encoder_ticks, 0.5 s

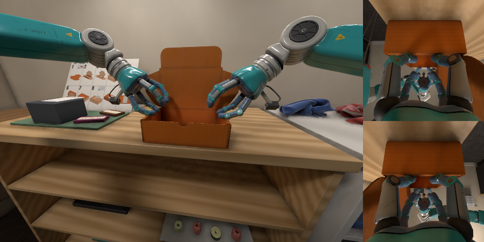R joints 62 43 -43 97 -85 66 103, 500 -60 87, 5 72 -69, -68 53 51, 46, tips 0 -29 123, 26 0 122, 0 30 123, -30 0 123. L joints 77 56 -68 91 -56 56 80, 508 104 87, -4 -72 -69, 74 45 -50, 44, tips 0 29 123, 25 0 122, 0 -29 123, -29 0 123. Torso joints 332. Base. Camera 169 8 163, 94 8 -33, 9 -100 0
2752,2542,1556,3147,1084,2803,3217,46,0,-29,123,26,0,122,0,30,123,-30,0,123,2923,2688,1274,3084,1407,2688,2956,44,0,29,123,25,0,122,0,-29,123,-29,0,123,332,0,0,2048

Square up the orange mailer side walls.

2742,2536,1550,3139,1077,2794,3204,47,0,-30,123,35,0,125,0,30,123,-30,0,123,2910,2678,1271,3071,1402,2682,2940,46,0,31,123,37,0,125,0,-29,123,-30,0,123,330,0,0,2048
